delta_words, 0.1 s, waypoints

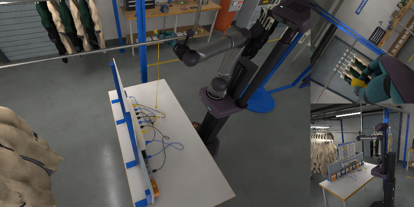R 19 362 791, -94 -8 34, 34 1 94, 4, tips 16 33 124, 16 60 125, 7 45 63, -10 43 56, -22 42 51. Base. Camera 1087, 1 76 65, 100 -1 0

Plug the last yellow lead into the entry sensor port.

R left 6 up 1 near 11 tipaway 0 close 4t501506498i501494498m500500500r500500501l501499501 B500501500
